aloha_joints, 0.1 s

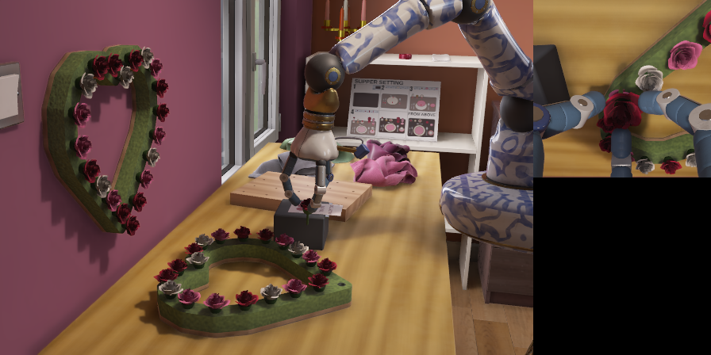R joints -49 40 -15 83 7 54 -26, 494 343 142, 10 0 -100, 50 87 5, 31, tips 0 -24 146, 21 12 147, -20 10 146. Torso joints 532. Base. Camera 299 1563 529, 21 -94 -27, -97 -23 1
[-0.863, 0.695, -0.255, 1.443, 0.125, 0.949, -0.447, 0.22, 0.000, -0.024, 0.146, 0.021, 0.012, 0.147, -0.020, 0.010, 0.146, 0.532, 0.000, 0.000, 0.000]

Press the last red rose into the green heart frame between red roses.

[-0.951, 0.724, -0.244, 1.389, 0.118, 0.978, -0.341, 0.11, 0.000, -0.021, 0.145, 0.018, 0.010, 0.145, -0.016, 0.008, 0.145, 0.532, 0.000, 0.000, 0.000]
